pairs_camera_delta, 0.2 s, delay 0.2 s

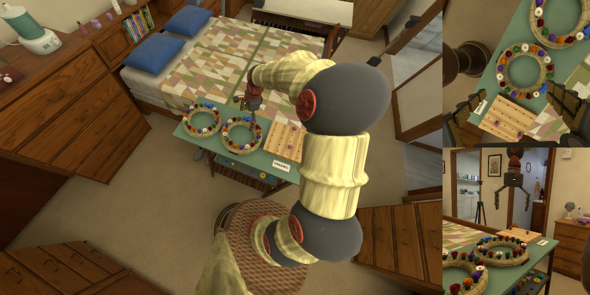R 145 -156 829, 0 45 89, -18 -88 44, 132. Base. Camera 1717, 0 -45 -89

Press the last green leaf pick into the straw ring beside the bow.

done
